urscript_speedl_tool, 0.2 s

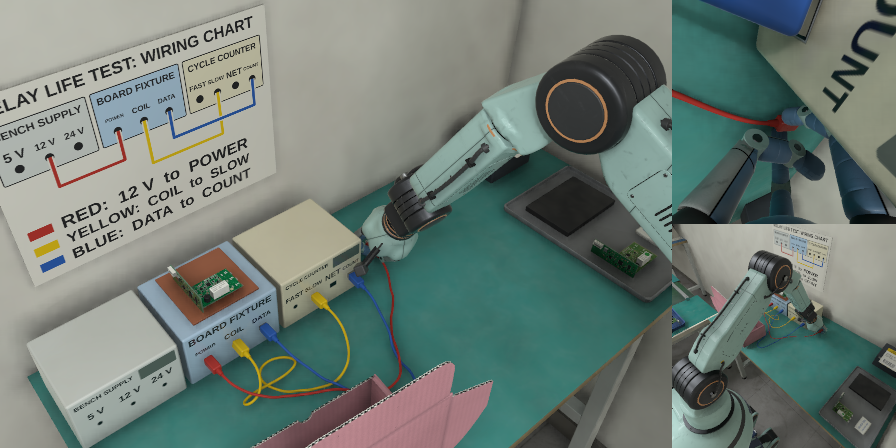R 69 869 898, -22 85 47, -37 -52 77, 20, tips 0 28 101, 11 0 142, -14 2 145. Base. Camera 1681, 0 67 74, 100 0 0

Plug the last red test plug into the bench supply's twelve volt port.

speedl(in_tool([-0.049, -0.053, -0.104, 0.07, -0.08, 0.00]), a=5)
rq_move(246)
set_thumb([0.000, 0.000, 0.000])
set_index([0.000, 0.000, 0.000])
set_middle([0.000, 0.000, 0.000])
set_base([0.000, 0.000, 0.00])
